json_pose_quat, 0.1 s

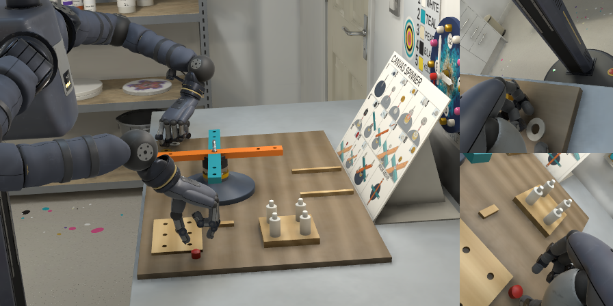R 397 -374 911, 0 0 -100, 96 27 0, 19, tips 15 23 124, 15 70 125, 6 44 75, -10 40 67, -22 39 59. L 344 273 858, -1 -1 -100, 70 71 -1, 23, tips 17 -20 107, 17 -73 108, 6 -44 75, -10 -40 66, -22 -39 59. Base. Camera 408 -1687 1569, 4 93 -35, 100 -6 -4
{"right": {"position": [0.397, -0.374, 0.911], "rotation": [0.002, 0.602, 0.798, 0.001], "gripper": 0.019, "thumb": [0.015, 0.023, 0.124], "index": [0.015, 0.070, 0.125], "middle": [0.006, 0.044, 0.075], "ring": [-0.010, 0.040, 0.067], "little": [-0.022, 0.039, 0.059]}, "left": {"position": [0.344, 0.273, 0.858], "rotation": [0.002, -0.378, -0.926, 0.004], "gripper": 0.023, "thumb": [0.017, -0.020, 0.107], "index": [0.017, -0.073, 0.108], "middle": [0.006, -0.044, 0.075], "ring": [-0.010, -0.040, 0.066], "little": [-0.022, -0.039, 0.059]}, "base": [0.000, 0.000, 0.000]}

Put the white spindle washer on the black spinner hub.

{"right": {"position": [0.398, -0.374, 0.910], "index": [0.015, 0.070, 0.126], "middle": [0.005, 0.044, 0.074]}, "left": {"position": [0.344, 0.274, 0.857], "rotation": [0.002, -0.378, -0.926, 0.003], "gripper": 0.022, "thumb": [0.017, -0.023, 0.107], "index": [0.017, -0.071, 0.108], "little": [-0.021, -0.039, 0.059]}}
